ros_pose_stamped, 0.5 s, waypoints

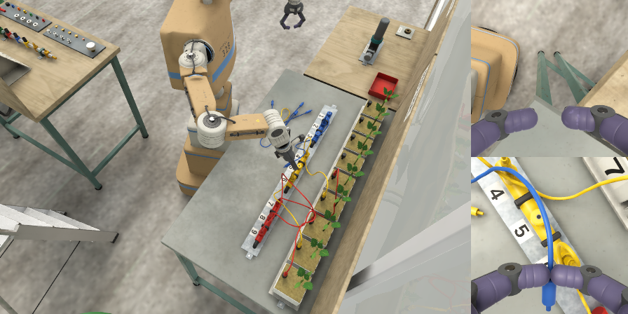R 443 -433 971, 34 11 -93, 56 -82 10, 0, tips 0 -8 130, 0 8 131. L 360 330 1034, 6 0 -100, 94 34 6, 18, tips 0 18 130, 0 -17 131. Base. Camera 339 -1115 2083, -10 51 -85, 98 19 0
right_pose: {position: {x: 0.4426, y: -0.4328, z: 0.9706}, orientation: {x: -0.937, y: -0.298, z: -0.182, w: 0.003}}
right_gripper: {position: 0.0000}
right_thumb: {thumb_x: 0.0000, thumb_y: -0.0078, thumb_z: 0.1298}
right_index: {index_x: 0.0000, index_y: 0.0084, index_z: 0.1306}
left_pose: {position: {x: 0.3603, y: 0.3299, z: 1.0345}, orientation: {x: 0.573, y: 0.819, z: 0.018, w: 0.027}}
left_gripper: {position: 0.0178}
left_thumb: {thumb_x: 0.0000, thumb_y: 0.0175, thumb_z: 0.1300}
left_index: {index_x: 0.0000, index_y: -0.0169, index_z: 0.1306}
base: {forward: 0.0000, left: 0.0000, turn_left: 0.000}

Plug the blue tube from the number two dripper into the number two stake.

right_pose: {position: {x: 0.4777, y: -0.4159, z: 1.0067}, orientation: {x: -0.932, y: -0.229, z: -0.282, w: 0.012}}
right_gripper: {position: 0.0002}
right_thumb: {thumb_x: 0.0000, thumb_y: 0.0052, thumb_z: 0.1209}
right_index: {index_x: 0.0000, index_y: -0.0126, index_z: 0.1166}
left_pose: {position: {x: 0.3601, y: 0.3297, z: 1.0353}, orientation: {x: 0.573, y: 0.819, z: 0.019, w: 0.027}}
left_gripper: {position: 0.0177}
left_thumb: {thumb_x: 0.0000, thumb_y: 0.0180, thumb_z: 0.1300}
left_index: {index_x: 0.0000, index_y: -0.0168, index_z: 0.1306}
base: {forward: 0.0001, left: 0.0002, turn_left: 0.001}
